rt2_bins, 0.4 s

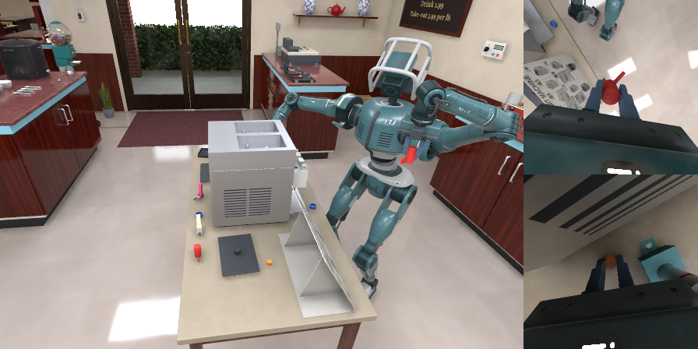R 398 -483 17, 21 22 -95, 71 -71 0, 20. L 384 291 512, -20 -7 -98, -31 95 0, 27. Base. Camera 1332 665 944, -55 -66 -52, -78 62 3

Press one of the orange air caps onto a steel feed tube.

0 114 125 185 128 128 128 254 128 128 128 128 128 128 254 128 128 128
